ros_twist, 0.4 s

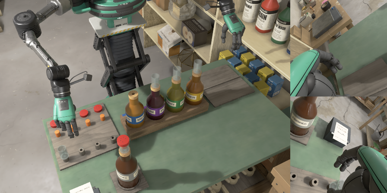R 613 -422 175, -2 0 -100, 97 -22 -2, 44, tips 15 17 125, 24 77 126, 6 76 126, -10 40 66, -22 39 60. L 521 341 257, 0 -1 -100, -100 -7 0, 53, tips 15 -13 124, 24 -80 126, 7 -81 125, -10 -40 66, -22 -40 59. Base. Camera 1367 -437 1043, -65 27 -71, 41 91 -3

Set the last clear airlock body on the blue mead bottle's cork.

right_twist: {linear: {x: 0.008, y: -0.140, z: -0.081}, angular: {x: -0.01, y: -0.02, z: -0.12}}
right_gripper: {position: 0.044}
right_thumb: {thumb_x: 0.000, thumb_y: 0.000, thumb_z: 0.000}
right_index: {index_x: 0.000, index_y: 0.000, index_z: 0.000}
right_middle: {middle_x: 0.000, middle_y: 0.000, middle_z: 0.000}
right_ring: {ring_x: 0.000, ring_y: 0.000, ring_z: 0.000}
right_little: {little_x: 0.000, little_y: 0.000, little_z: 0.000}
left_twist: {linear: {x: 0.000, y: 0.000, z: 0.000}, angular: {x: 0.00, y: 0.00, z: 0.00}}
left_gripper: {position: 0.053}
left_thumb: {thumb_x: 0.000, thumb_y: 0.000, thumb_z: 0.000}
left_index: {index_x: 0.000, index_y: 0.000, index_z: 0.000}
left_middle: {middle_x: 0.000, middle_y: 0.000, middle_z: 0.000}
left_ring: {ring_x: 0.000, ring_y: 0.000, ring_z: 0.000}
left_little: {little_x: 0.000, little_y: 0.000, little_z: 0.000}
cmd_vel: {linear: {x: 0.000, y: 0.000}, angular: {z: 0.000}}
